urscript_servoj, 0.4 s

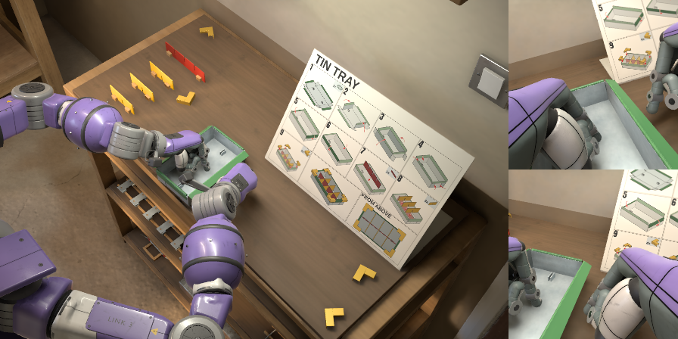R joints 103 60 -77 111 -124 42 -113, 584 -143 50, 11 47 -88, 99 2 13, 0, tips 21 44 80, 17 47 124, 6 44 74, -10 40 66. L joints 97 23 -74 107 24 -76 91, 576 -56 30, 19 -35 -92, -98 -9 -17, 0, tips 21 -44 80, 16 -53 126, 6 -44 74, -10 -40 66. Torso joints 329. Base. Camera 96 -784 1184, 39 45 -80, 74 -67 -1
servoj([1.7974, 1.0553, -1.3409, 1.9387, -2.1661, 0.7311, -1.9794]) # right
rq_move(255) # right
set_thumb([0.021, 0.044, 0.080]) # right
set_index([0.017, 0.047, 0.124]) # right
set_middle([0.006, 0.044, 0.074]) # right
set_ring([-0.010, 0.040, 0.066]) # right
servoj([1.6905, 0.4079, -1.2910, 1.8758, 0.4124, -1.3327, 1.5817]) # left
rq_move(255) # left
set_thumb([0.021, -0.044, 0.080]) # left
set_index([0.016, -0.053, 0.126]) # left
set_middle([0.006, -0.044, 0.074]) # left
set_ring([-0.010, -0.040, 0.066]) # left
set_torso([0.329])
set_base([0.000, 0.000, 0.0000])

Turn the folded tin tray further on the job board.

servoj([1.9077, 1.0233, -1.3670, 1.9578, -2.1359, 0.8471, -2.0822]) # right
set_thumb([0.022, 0.044, 0.081]) # right
set_index([0.017, 0.048, 0.125]) # right
set_middle([0.006, 0.043, 0.074]) # right
servoj([1.7876, 0.5323, -1.2221, 1.9594, 0.6126, -1.3255, 1.4106]) # left
set_thumb([0.021, -0.045, 0.080]) # left
set_index([0.017, -0.049, 0.125]) # left
set_middle([0.006, -0.044, 0.075]) # left
set_base([0.000, 0.000, 0.0002])
